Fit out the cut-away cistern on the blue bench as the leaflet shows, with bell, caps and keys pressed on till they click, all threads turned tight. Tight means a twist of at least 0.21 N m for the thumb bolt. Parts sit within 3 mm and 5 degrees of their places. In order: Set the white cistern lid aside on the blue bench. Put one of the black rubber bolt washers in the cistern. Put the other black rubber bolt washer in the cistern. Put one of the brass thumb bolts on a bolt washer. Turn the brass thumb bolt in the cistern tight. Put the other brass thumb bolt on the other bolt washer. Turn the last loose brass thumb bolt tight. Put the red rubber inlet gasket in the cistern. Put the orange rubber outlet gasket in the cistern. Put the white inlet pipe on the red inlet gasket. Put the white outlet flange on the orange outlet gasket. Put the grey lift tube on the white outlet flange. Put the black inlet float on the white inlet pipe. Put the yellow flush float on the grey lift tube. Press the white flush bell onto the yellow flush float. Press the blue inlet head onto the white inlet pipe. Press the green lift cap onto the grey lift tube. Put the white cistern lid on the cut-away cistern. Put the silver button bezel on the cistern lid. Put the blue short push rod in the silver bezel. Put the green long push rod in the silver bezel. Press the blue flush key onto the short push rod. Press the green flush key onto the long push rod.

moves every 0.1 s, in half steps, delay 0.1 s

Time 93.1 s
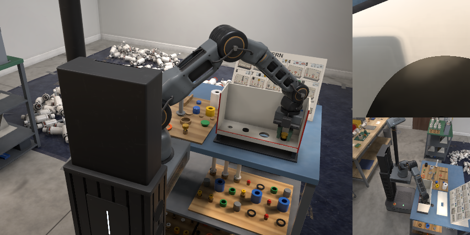C528 R613657507500600500585500447027e544561487

R493500508500606500500
R495500509500612500500
R497500512500616500500
R499500512500616500500
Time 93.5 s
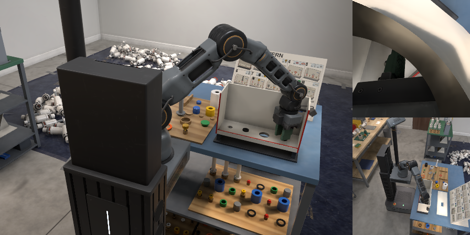C528 R611657508500600500524500403027e544560487

R501500511500606500500
R500500506500568500500
hold
R499500502
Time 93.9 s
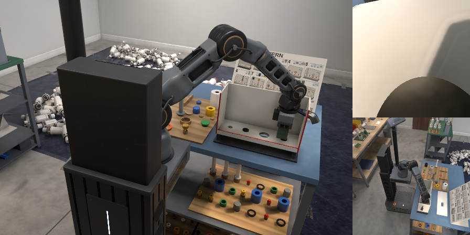C528 R612657510500600501463500407027e544561488

hold
R499500502500500500510
R499500502498502499506
hold
R498500501499494502500
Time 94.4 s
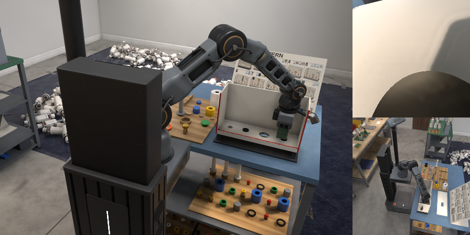C528 R612657510500600500462500408031e544561488

R499500498499482502500
R500500494500446500500
R500500492500408500500
R501500490500388500500
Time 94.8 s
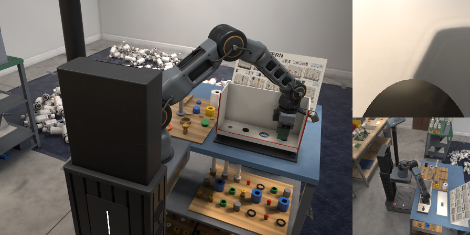C528 R611657510499600500488500401033e544561488

R501500490500386500500
R503500490499386502500
R507498492499388502490
R508500494500400500500
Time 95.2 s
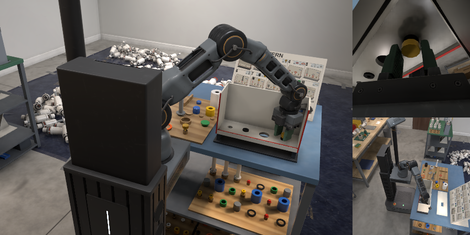C528 R612657508499600499564500423033e544560487

R506500495500418500500
R503500497500454500500
R501500498500492500500
R498500501500534500500
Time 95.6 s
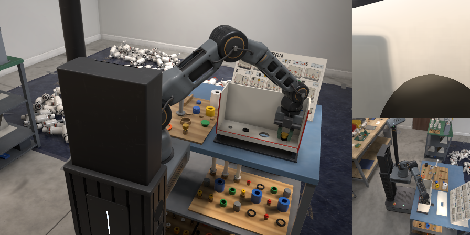C528 R613657507500600499592500461028e544561487

R495500503500568500500
R494500507500594500495
R493500508500608500500
R495500509500614500500
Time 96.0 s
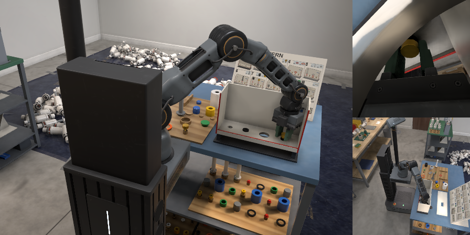C528 R612657507499600499560500420027e544561487

R497500512498614499500
R499500512499616498500
R501500511499606498510
R500500506500568500506
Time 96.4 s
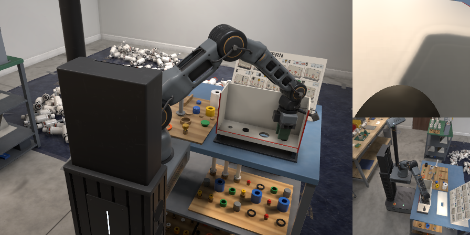C528 R611657509499600499482499402027e544561488

R499500504500528500500
R499500502500500500500
R500500500500482500500
R500500494500444500500
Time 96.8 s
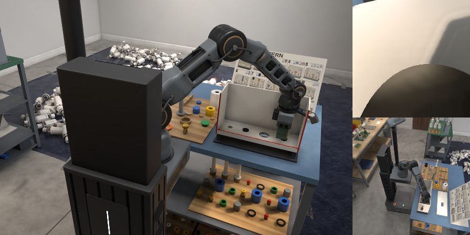C528 R611657510499600500465499406033e544561488

R499500489500408500500
R499498489500390500500
R503500490499386502500
R505500491499384502500
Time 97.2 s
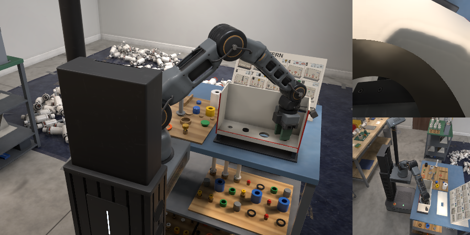C528 R611657508500600499528499404033e543560488

R507500492501388502490
R506498493502400501500
R506500495500418500500
R502500499500454500500
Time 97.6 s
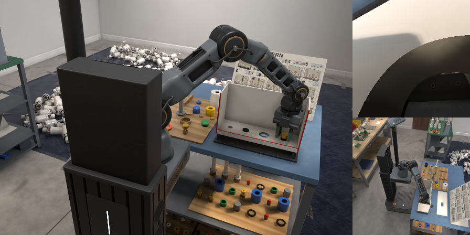C528 R613657507500600499586500449033e544561487

R500500500500492500500
R498500501500536500500
R495500503500568500500
R494500507500594500495
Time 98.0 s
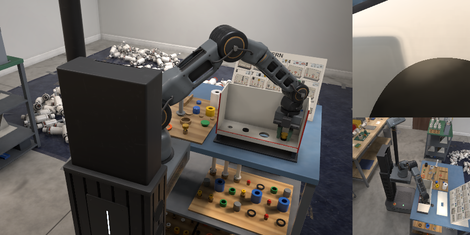C528 R613657507500600499584500446027e544561487

R493500508498606499500
R495500509498612499500
R497500512499614498500
R499500510501614498500
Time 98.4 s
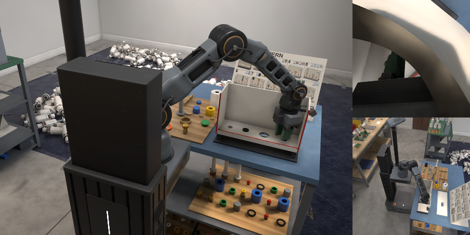C528 R611657508499600499523500403027e544561487

R501500511500606500500
R500500506500568500500
R499500504500528500500
R499500502
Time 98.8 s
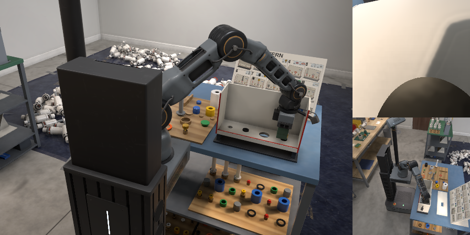C528 R612657510499600500463499407027e544561488

hold
R499500502500498500510
R499500502500498500506
hold
R500500500501494498500
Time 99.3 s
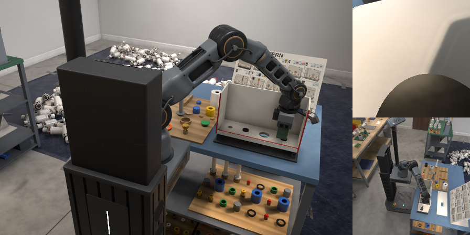C528 R612657510499600500462499407029e544561488

R499500498501482498500
R500500494500446500500
R500500492500408500500
R501500490500388500500
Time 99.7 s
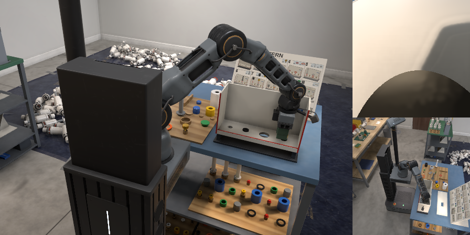C528 R611657510500600500479500402033e543561488

R501498490500386500500
R503500490499388502500
R507500492499388502490
R508500494500400500500
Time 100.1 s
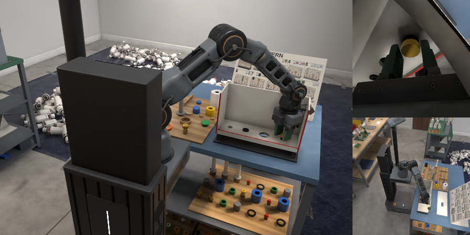C528 R612657508500600500556500417033e544560487

R506500495500418500500
R503500497500454500500
R500500500500492500500
R498500501500534500500
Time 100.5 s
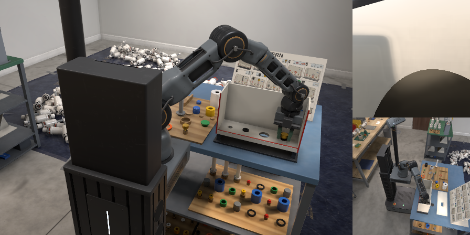C528 R613657507500600500592500461028e544561487

R494500505500568500500
R494500507500594500495
R493500508500608500500
R495500509498614499500
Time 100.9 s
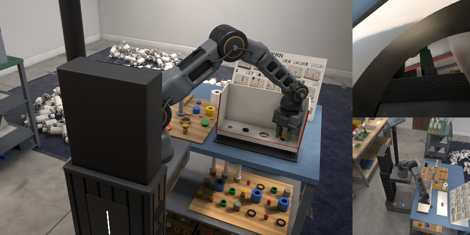C528 R612657507500600500568500427027e544561487

R497500512498616499500
R499500512501614498500
R501500511501606498500
R500500506500568500500
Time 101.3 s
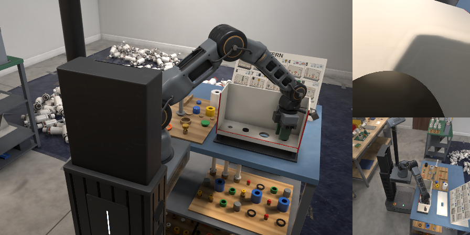C528 R611657509499600500493500400027e544561488

R501500504500526500500
R499500502
hold
R499500502500500500510
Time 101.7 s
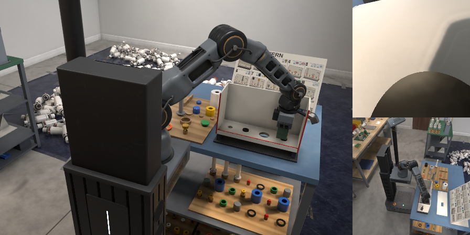C528 R612657510500600500463500407027e544561488

R499500502500502500506
hold
R500500500500496500500
R499500498500482500500
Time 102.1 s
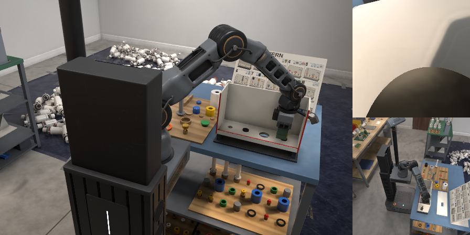C528 R611657510500600500462500407037e544561488

R500500494500446500500
R498500491500408500500
R501500490500388500500
R503500490499386502500
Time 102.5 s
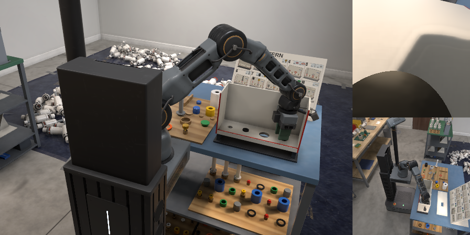C528 R611657509500600500508500400033e543561488

R505500491499386502500
R504500493500390500467
R506498493500400500500
R506498495500420500500
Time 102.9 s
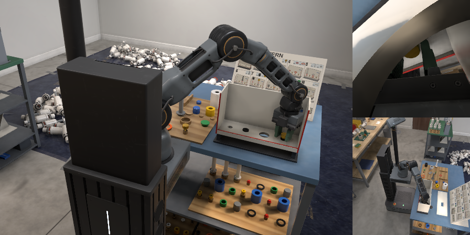C528 R612657507500600499577500437033e544561487

R505500497500454500500
R500502500500488500500
R498502499500508500500
R498502499500518500500
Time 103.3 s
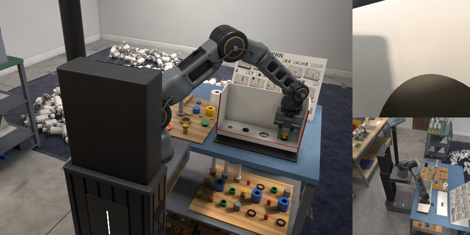C528 R613657507500600499592500460027e544561487

R498502501500532500500
R495502503500544500500
R495502503500550500500
R495502503500552500500
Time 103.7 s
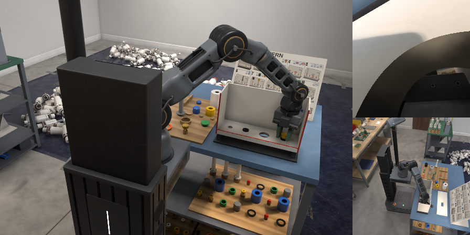C528 R612657507500600499579500439027e544561487

R495502503500552500500
R497502503500552500500
R496502505500552500500
R496500505500552500500
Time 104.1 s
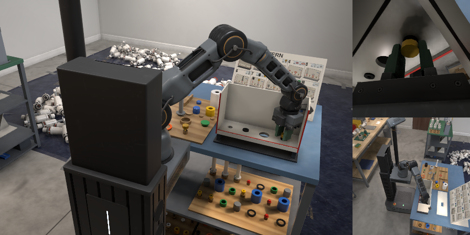C528 R612657508500600500551500414027e544561487

R496502505500552500500
R496502505500552500500
R498502506500550500500
R498502506500550500500
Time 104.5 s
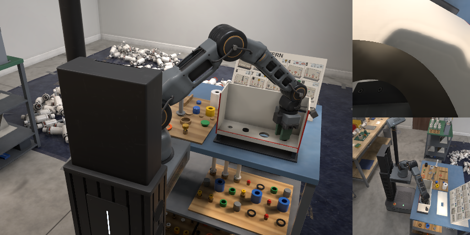C528 R611657509499600500516500401027e544561487

R498502506500550500500
R498502506500550500500
R500502506500552500500
R500502506500548500500
